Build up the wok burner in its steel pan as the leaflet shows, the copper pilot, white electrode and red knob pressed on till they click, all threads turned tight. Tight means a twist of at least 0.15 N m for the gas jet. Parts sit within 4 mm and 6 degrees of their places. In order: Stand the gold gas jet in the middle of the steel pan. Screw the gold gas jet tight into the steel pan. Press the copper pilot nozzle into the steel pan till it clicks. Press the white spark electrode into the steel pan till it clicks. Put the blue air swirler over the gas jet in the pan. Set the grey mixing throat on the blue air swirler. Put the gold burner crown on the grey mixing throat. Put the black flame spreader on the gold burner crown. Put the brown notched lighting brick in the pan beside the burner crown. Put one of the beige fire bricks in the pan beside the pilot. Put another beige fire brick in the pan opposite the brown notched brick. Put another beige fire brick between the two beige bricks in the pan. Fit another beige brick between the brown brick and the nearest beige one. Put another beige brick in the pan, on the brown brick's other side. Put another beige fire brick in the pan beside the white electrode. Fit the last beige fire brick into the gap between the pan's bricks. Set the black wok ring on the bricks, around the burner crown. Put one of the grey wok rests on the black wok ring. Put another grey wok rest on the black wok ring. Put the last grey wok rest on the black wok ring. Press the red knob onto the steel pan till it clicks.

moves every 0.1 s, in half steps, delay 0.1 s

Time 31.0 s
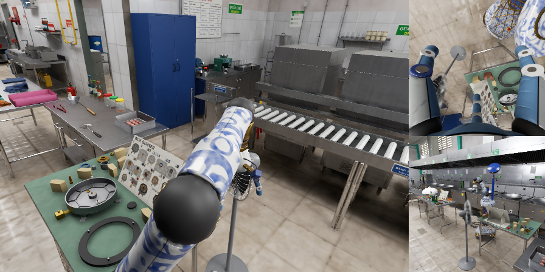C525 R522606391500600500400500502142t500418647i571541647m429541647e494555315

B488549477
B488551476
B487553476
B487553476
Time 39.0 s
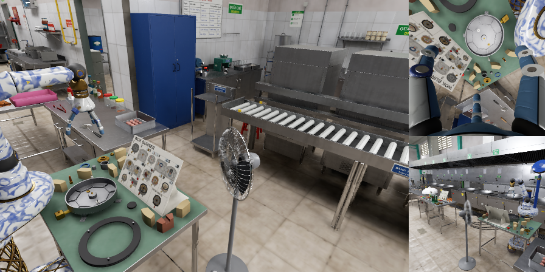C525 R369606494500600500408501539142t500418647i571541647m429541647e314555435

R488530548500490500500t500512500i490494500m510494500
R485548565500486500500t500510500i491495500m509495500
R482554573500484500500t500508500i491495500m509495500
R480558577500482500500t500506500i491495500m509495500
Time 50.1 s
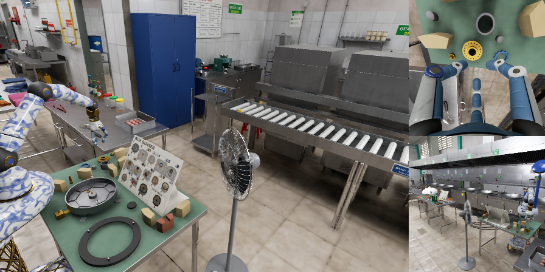C525 R330676591500600499409499458040t500471647i524514647m476513647e307576522

R532578590504492499500
R527570579504494499500
R517558554504496499500
R509544525
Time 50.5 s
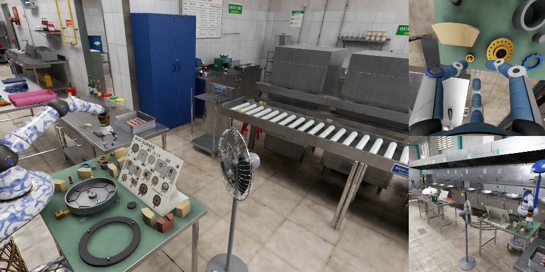C525 R335690607499600499412499453039t500472647i524514647m476513647e313602536

R503524508502498498500
R500510502
hold
hold
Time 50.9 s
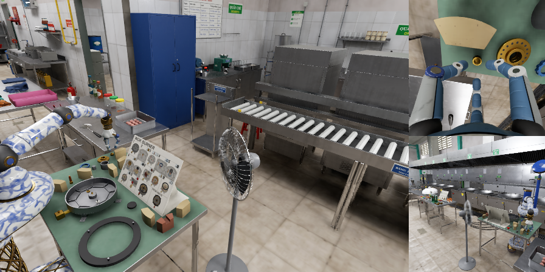C525 R337699612500600500413500452039t500472647i524513647m476513647e313610539

hold
hold
R498524500
R496548501
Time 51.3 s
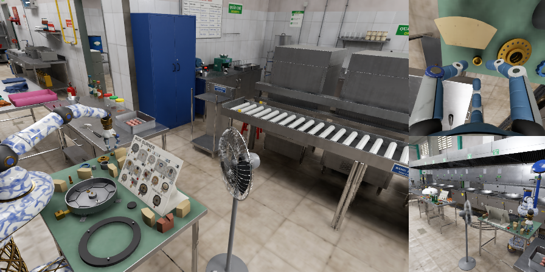C525 R337698613500600500413500452039t500472647i524513647m476513647e313610539

R496556501
R498548500t500503500i498499500m503499500
R500530500t500505500i496498500m504498500
R500512500t500505500i496498500m505498500
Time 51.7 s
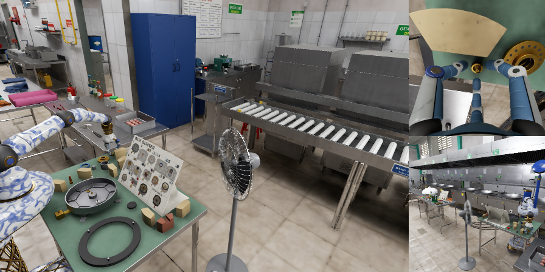C525 R336708613500600500412500452039t500473647i524513647m476513647e314616540

Rt500505500i496498500m504498500
Rt500505500i496498500m504498500
Rt500505500i496498500m504497500
Rt500505500i496498500m504497500
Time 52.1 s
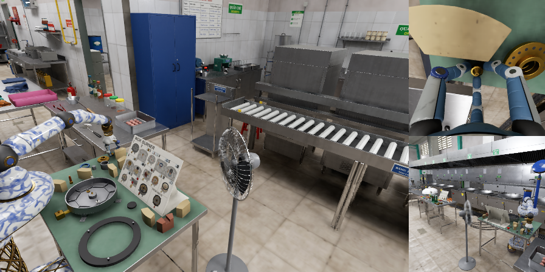C525 R336710613500600500412500452026t500480647i519511647m482511647e314617540

Rt500505500i496498500m505497500
Rt500503498i496498498m504498498
Rt500509495i489494494m511493493
Rt500514492i483490489m518490489
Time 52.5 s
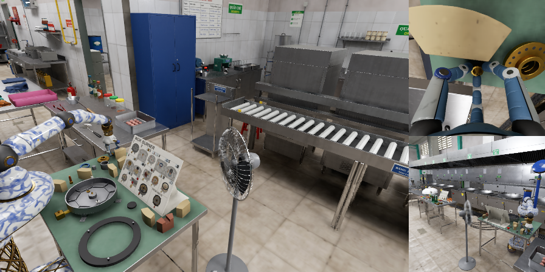C525 R336710613500600500412500452021t500483647i517510647m484509647e314617540

Rt500515492i482489489m518489489
hold
R500496500
R500478498
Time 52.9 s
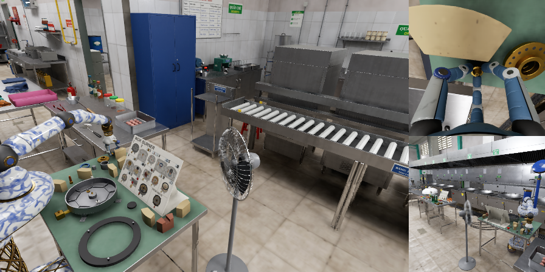C525 R336710613500600500412500452018t500484646i515509646m485509646e314617540

R501454494t500514493
R505424477500504500500
R508406455500506500500e494392469
R512416422500510500500e493374450
